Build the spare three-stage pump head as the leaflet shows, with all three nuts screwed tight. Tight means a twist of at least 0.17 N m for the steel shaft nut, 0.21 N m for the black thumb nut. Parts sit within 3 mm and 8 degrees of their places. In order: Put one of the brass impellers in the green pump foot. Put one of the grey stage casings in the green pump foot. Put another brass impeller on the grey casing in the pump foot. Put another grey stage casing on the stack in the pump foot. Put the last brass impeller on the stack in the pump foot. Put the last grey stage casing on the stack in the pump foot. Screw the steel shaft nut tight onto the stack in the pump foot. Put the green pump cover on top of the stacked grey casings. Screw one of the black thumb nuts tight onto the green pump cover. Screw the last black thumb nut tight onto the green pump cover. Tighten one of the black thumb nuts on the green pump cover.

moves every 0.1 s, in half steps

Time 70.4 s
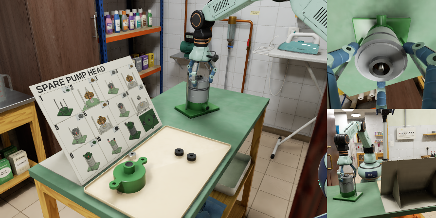C524 R538583524500600500400500496083t500450646i542524647m457525647e588489461

R500516500
R500512500
R500506500
hold
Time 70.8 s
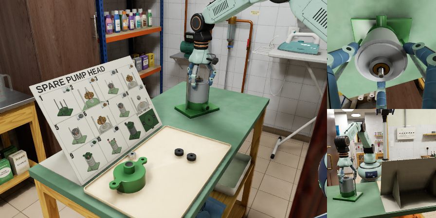C524 R538585524500600500400500496083t500450646i542525647m456525646e588490461

hold
R500502500t500505499i492496499m508496499
R500494500t500501500i499500500m500500501
R500468500t500498500i502501500m498501500
R498440496t500496500i504502500m497502500
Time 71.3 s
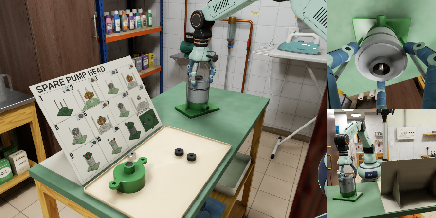C524 R538581524500600500400500496087t500449646i544526647m454526647e588489460

R483420475502500502500t500491500i508505500m493504500
R467418450504498504500m494504500
R452436423513494513500t500495500i505503500m496503500
R441456406525490525500
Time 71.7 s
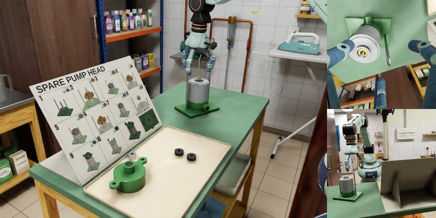C524 R529566511492599508401493492102t500441646i551530647m449529647e591477450

R438472398530488536500
R438484396532486542500
R438494396526484540500
R436500396518482533500
